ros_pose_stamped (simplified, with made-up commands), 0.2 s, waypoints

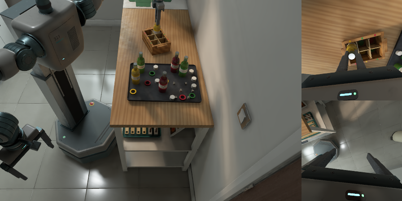R 414 -550 1151, 0 0 -100, 0 -100 0, 128. L 345 682 1022, 0 0 -100, 68 -73 0, 24. Base. Camera 903 -629 1941, -24 54 -80, 89 45 4
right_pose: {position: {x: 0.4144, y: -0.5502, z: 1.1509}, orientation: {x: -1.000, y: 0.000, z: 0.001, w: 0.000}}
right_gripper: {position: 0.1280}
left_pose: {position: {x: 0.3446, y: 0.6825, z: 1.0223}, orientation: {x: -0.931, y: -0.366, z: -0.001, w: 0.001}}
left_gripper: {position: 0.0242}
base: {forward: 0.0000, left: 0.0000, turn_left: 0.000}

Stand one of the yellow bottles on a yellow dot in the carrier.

right_pose: {position: {x: 0.4147, y: -0.5509, z: 1.1510}, orientation: {x: -1.000, y: 0.000, z: 0.000, w: 0.000}}
left_pose: {position: {x: 0.3444, y: 0.6824, z: 1.0223}, orientation: {x: -0.929, y: -0.369, z: 0.001, w: -0.001}}
left_gripper: {position: 0.0362}
base: {forward: 0.0000, left: 0.0001, turn_left: 0.001}
